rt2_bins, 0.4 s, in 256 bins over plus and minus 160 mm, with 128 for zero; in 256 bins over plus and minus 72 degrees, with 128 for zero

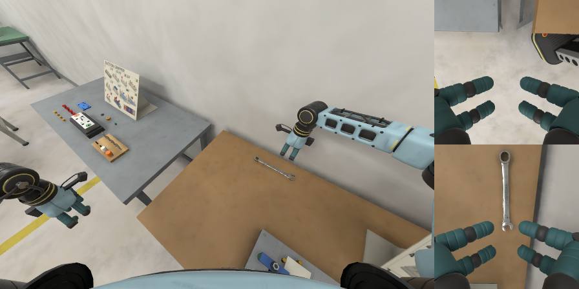R 517 -316 151, 1 -1 -100, 81 -59 1, 27, tips 19 -22 109, 19 21 109, -19 22 109, -19 -22 109. L 273 450 162, 0 1 -100, -58 -82 -1, 29, tips 19 23 109, 19 -23 109, -19 -23 109, -19 23 109. Base. Head 0 50. Camera 130 1 669, 64 0 -76, 0 -100 0

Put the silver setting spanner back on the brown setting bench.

1 128 128 128 128 128 128 193 128 128 128 128 128 128 128 128 128 128 128 128 128 128 128 128 128 128 188 128 128 128 128 128 128 128 128 128 128 128 128 128 128 128 128 128
